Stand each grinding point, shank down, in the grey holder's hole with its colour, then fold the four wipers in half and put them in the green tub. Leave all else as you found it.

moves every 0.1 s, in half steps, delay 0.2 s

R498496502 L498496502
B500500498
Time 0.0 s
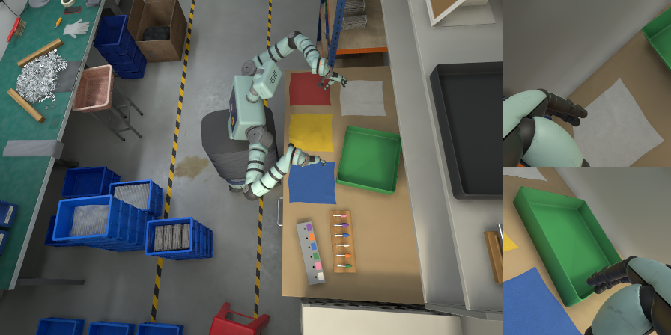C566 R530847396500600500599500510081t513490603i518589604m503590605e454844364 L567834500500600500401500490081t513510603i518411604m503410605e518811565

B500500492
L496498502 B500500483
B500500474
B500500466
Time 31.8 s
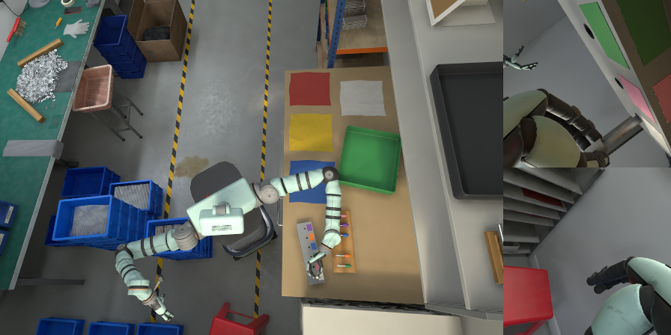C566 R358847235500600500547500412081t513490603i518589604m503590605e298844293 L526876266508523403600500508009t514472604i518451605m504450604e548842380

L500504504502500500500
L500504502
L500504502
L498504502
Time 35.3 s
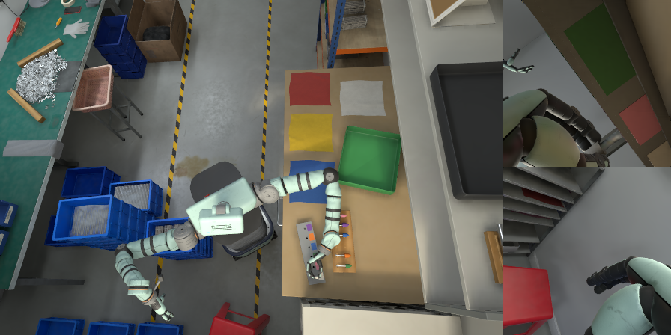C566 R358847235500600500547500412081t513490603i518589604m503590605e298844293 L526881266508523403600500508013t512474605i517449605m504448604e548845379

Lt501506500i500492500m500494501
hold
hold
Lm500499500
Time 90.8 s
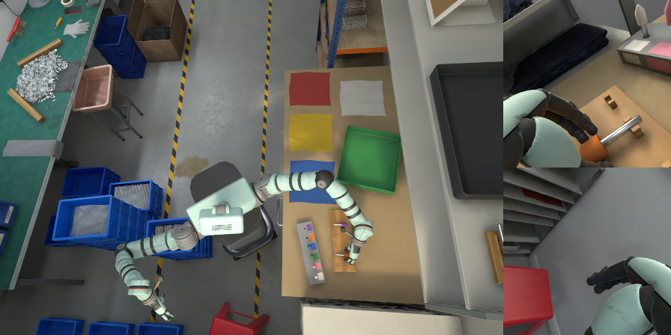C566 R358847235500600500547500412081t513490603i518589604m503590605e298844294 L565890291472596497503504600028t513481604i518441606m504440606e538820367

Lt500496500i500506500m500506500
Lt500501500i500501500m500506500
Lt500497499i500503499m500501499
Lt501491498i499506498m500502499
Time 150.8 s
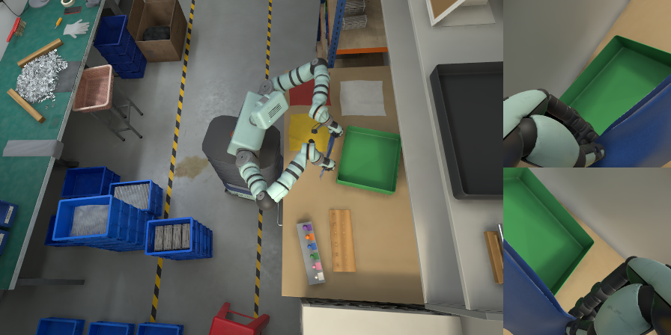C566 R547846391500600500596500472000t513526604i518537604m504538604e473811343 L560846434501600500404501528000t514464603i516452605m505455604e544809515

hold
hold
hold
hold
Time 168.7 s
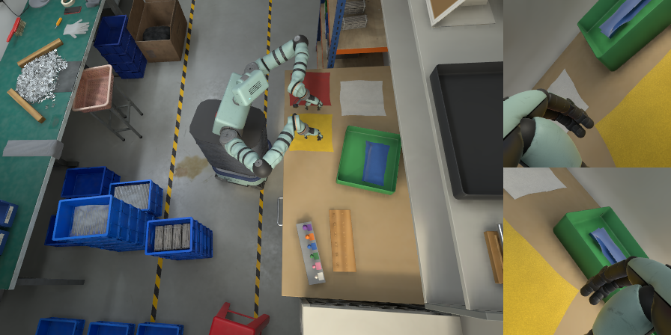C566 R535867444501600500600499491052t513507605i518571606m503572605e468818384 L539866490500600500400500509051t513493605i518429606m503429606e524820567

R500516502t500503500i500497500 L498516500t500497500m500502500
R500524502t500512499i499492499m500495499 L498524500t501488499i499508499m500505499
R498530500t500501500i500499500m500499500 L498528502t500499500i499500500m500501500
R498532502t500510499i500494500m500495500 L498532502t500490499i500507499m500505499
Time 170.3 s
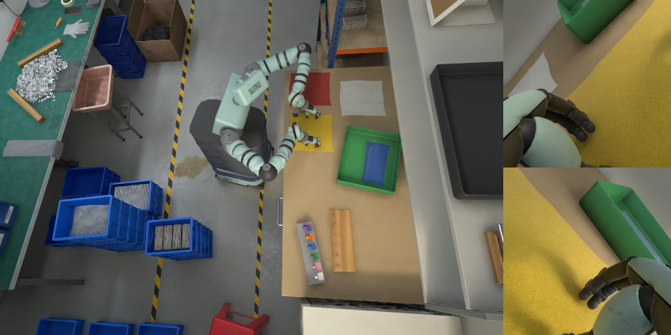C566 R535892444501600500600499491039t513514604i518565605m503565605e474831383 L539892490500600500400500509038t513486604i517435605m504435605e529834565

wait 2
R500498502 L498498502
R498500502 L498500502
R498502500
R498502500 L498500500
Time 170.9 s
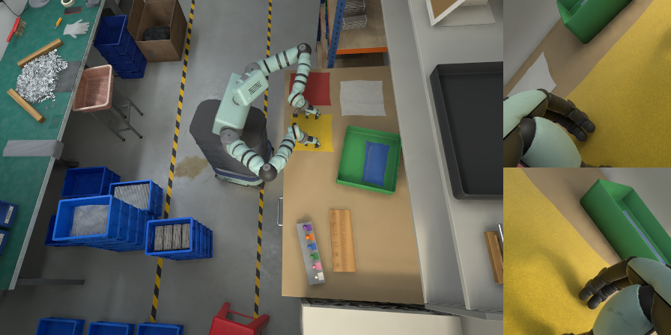C566 R535892444501600500600499491039t513514604i518565605m503565605e474831383 L539892490500600500400500509038t513486604i517435605m504435605e529834565

R498502502 L498500500
R498502502 L498500500
L498502500
L498504502
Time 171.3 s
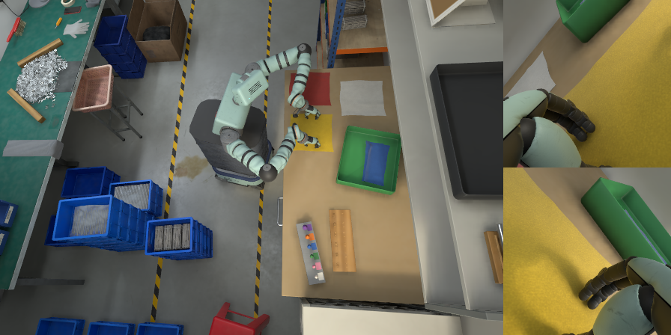C566 R535893444501600500600499491039t513514604i518565605m503565605e474832383 L539893490500600500400500509038t513486604i517435605m504435605e529834565

Rt500505500i500495500m500495500 Lt500495500i500504500m500504500
hold
R498504500i500495500 Li500504500
Rt500504500i500495500m500495500 L500502500t500495500i500504500m500504500
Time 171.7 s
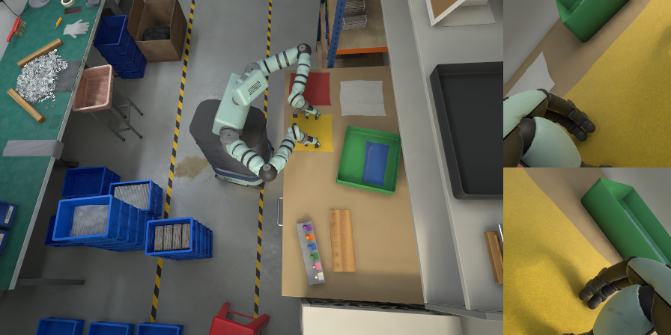C566 R535893444501600500600499491036t513515604i518563605m503563605e474832383 L539893490500600500400500509036t513485604i517437605m504437605e529835565

R500502500500500502500t500504500i500495500m500495500 Li500504500m500504500
Rt500504500i500494500m500495500 Lt500495500i500504500m500504500
Rt500505500i500494500m500495500 Lt500499500i500504500m500504500
Ri500493500m500495500 Li500504500m500504500
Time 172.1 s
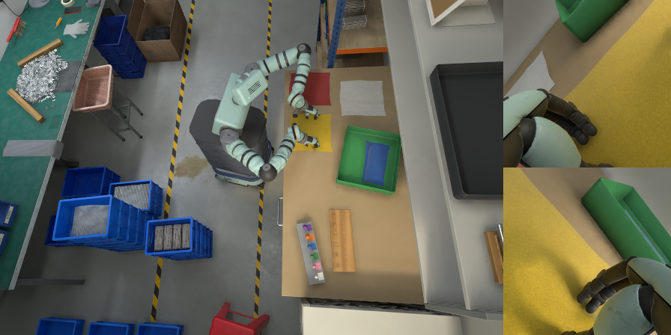C566 R535893444500600500600500491029t513517604i518559606m503558605e474832383 L539893490500600500400500509031t513485605i517441605m503441605e529835565

Rt500504500i500498499m500495500 Li500504500m500504500
R496502502t500504500m500495500 L498500502i500505500m500504500
Rt500504500m500494500 Li500505500m500504500
Rt500505500 L498502502i500505500m500504500
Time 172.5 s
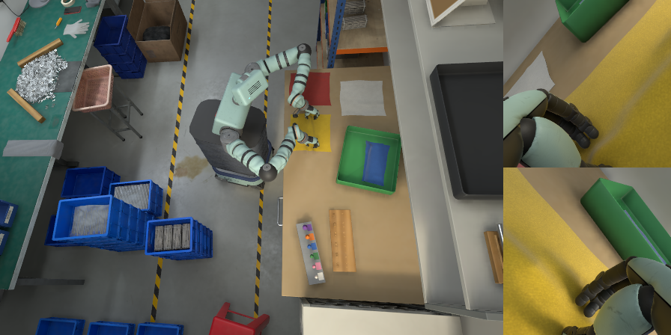C566 R535893444501600500600499491021t513522604i518557606m503553606e474832383 L539893490500600500400500509028t513485605i517444605m504445605e529834565

Rt500505500m500499500 Li500506500m500505500
Rt500506499i500501500
Rt500506499 Li500502499m500505500
Rt500506499 L498502500m500505500
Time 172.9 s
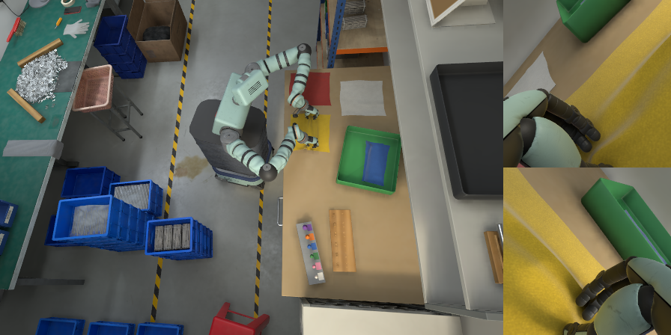C566 R535892444500600500600500491017t513524605i518556605m503551606e474832383 L539893490500600500400500509023t513484605i518447606m504451605e529834565

Rt500505500 Lm500505500
Rt500505500i500501500 Lm500505500
Rt499505500 Lm500505500
Rt500507498i500497500m500497499 L498502500m500505500
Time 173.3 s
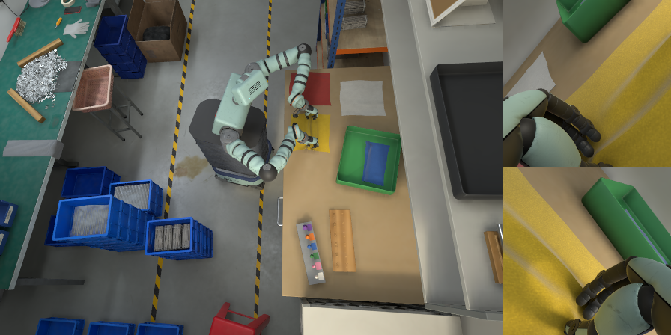C566 R535892445500600500600500491014t513528605i518557605m503551606e474832383 L539893490500600500400500509019t513484605i518448605m504456605e529835565

Rt501519492i500488497m500492497 Lt501490499i500504499m500502499
Rt503529485i499480493m501488495 L498504502t502477494i499513495m500505496
R498502500t503526485i499482493m501489495 Lt504466487i499519491m501508494
Rt503517490 Lt504468486i499517492m501509495
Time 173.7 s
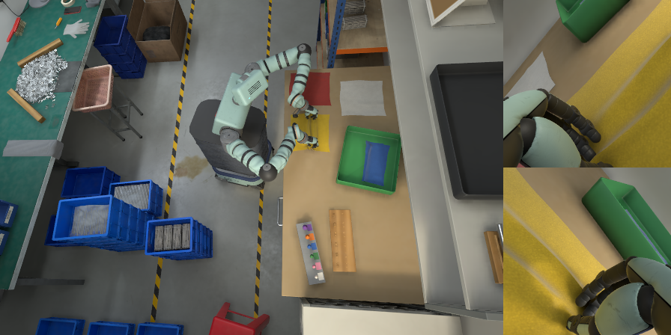C566 R535893444500600500600500491000t514540601i518550604m503547604e474832383 L539893490500600500400500509013t512482605i518451605m503461605e529835565

R498500500 L498498500t503475489
R500502500i499486494m500494497 L498500500t503475488i499514493m501508496
Rt503516490m500493497 L498502500t502474487i499516492m501509495
R498502500i500485494 Lm501510495
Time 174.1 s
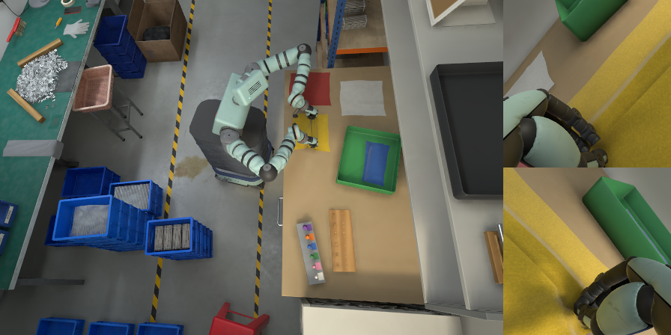C566 R535893444500600500600500491000t513545599i517549603m504543603e474832383 L539893490500600500400500509000t514470603i518457603m504463603e529835565

R498504498 Lt502473487i498517492
Rt504517490 L498504500i499518492
Rm501494497 Lt503472486i499518491
R500498500500500500500t500488506i499503502m500502503 L500498500t503471486i498518491
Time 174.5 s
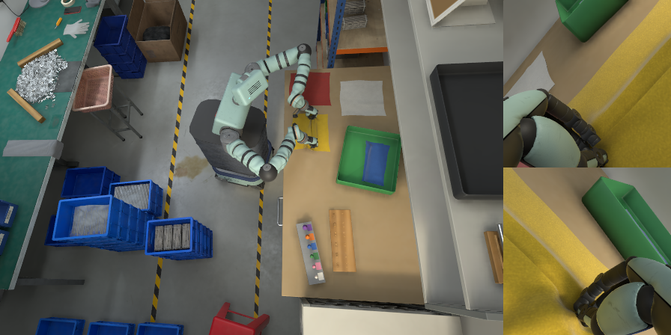C566 R535893444501600500600499491000t513546599i518548603m503542603e474832383 L539893490500600500400500509000t514470603i517458603m504465604e529835565

Rt500491506i499501502m500499503 Lt503470485
Rt500493505i499499502 Li498518490
R498500500t500498502i499497501m500496501 Lt503469484i498519490
Rt500500501i500495500m500497500
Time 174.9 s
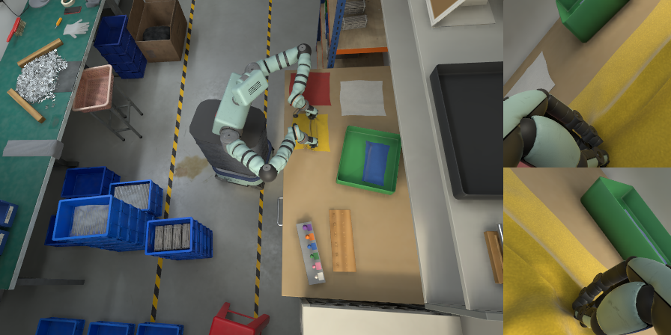C566 R535893444501600500600499491000t513541603i518549605m504541605e474832383 L539893490500600500400500509000t514471604i518459604m504465604e529835565

Ri500493499
Ri500492498m500499499 L496500502
Ri499492498
Rt501509497i498491497m500497498
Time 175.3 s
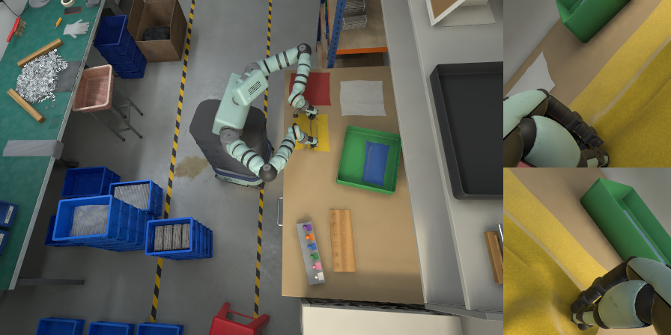C566 R535892444501600500600499491000t513540605i519546607m503539606e474832383 L539893490500600500400500509000t514471604i517460604m504466604e529834565

R498500502t502521491i497484493m501493496
R498496502t504530483i497478490m501489494
R496490502t504525487i497482491m501492495
R498484502t502509495i497489495m500498498
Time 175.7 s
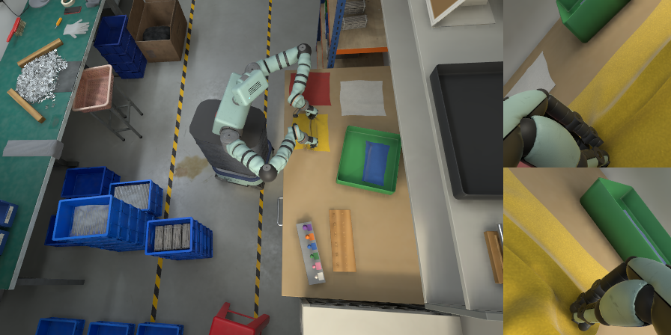C566 R535892444501600500600499491000t513543604i520544606m503538605e474832383 L539893490500600500400500509000t514471604i517460604m504466604e529834565

R498482502t500492501i499499499m500506500
R498484500t500485502i499506500m500508501
R498486500t500488502i499502500m500506501
R498486500t500486502i499503499m500507501
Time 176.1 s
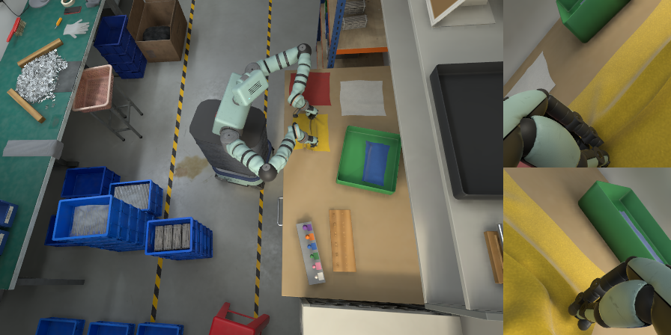C566 R535890444500600500600499491000t513544602i520544606m504540604e473830383 L539893490500600500400500509000t514471604i517460604m504466604e529834565

Rm500507501
R500494502t500489501i499508500m500510500
R500494502t500487500i499513500m500513500
Rt500484500i499517500m500516500
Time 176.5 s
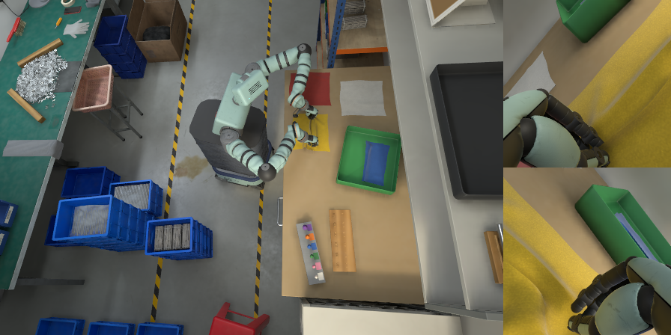C566 R535888444500600500600499491005t513530604i518548605m504548605e473829383 L539893490500600500400500509000t514471604i517460604m504466604e529834565

R498498500t500482500i500518500m500518500
hold
hold
hold
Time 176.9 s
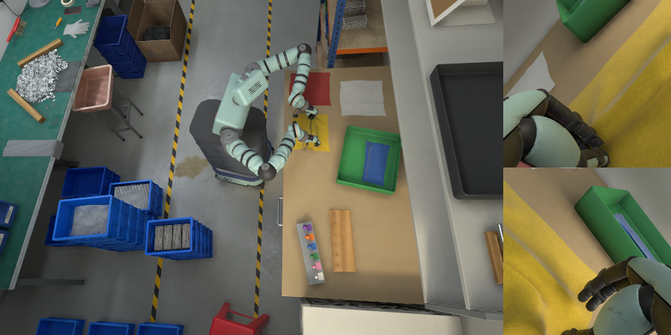C566 R535888444500600500600500491044t513512605i518568605m504568605e473829383 L539893490500600500400500509000t514471604i517460604m504466604e529834565

hold
R500498502
hold
hold
hold
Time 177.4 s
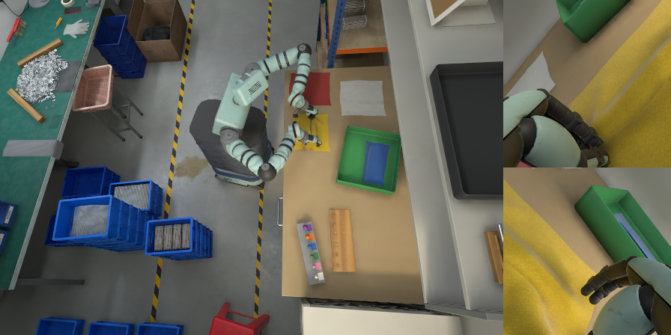C566 R535888444500600500600500491053t513507605i518572605m504572605e473829383 L539893490500600500400500509000t514471604i517460604m504466604e529834565

R496500502
R496504502t500501500i500499500
R496508502t500505500i500496500m500498500
R494512502t500502500i500498500
R492514501t500506500i500496500m500498500
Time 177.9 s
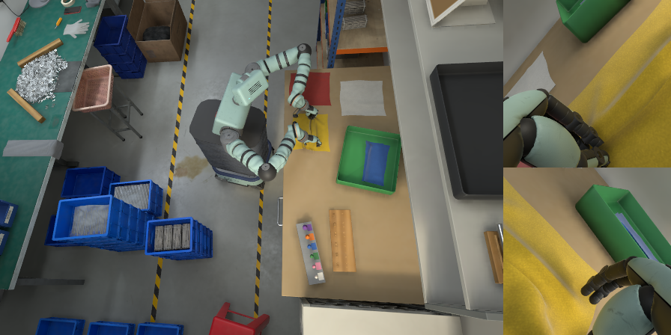C566 R535889444500600500600499491052t513507605i518571605m504572605e473830383 L539893490500600500400500509000t514471604i517460604m504466604e529834565

R494512502t500499500i500501500
R496508502t500499500i500501500
R496504500
R496502500
